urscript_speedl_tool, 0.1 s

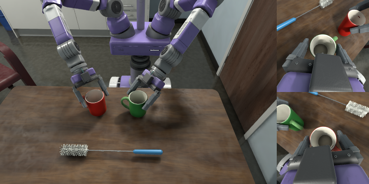R -181 538 466, 44 71 -55, -78 0 -62, 94. L -4 536 461, -60 65 -47, -62 0 78, 94. Camera 1369, 0 73 69, 100 0 0

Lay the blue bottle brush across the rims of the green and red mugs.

speedl(in_tool([-0.006, -0.003, -0.120, 0.00, 0.00, 0.00]), a=5) # right
rq_move(0) # right
speedl(in_tool([0.002, -0.002, -0.058, 0.00, 0.00, 0.00]), a=5) # left
rq_move(0) # left
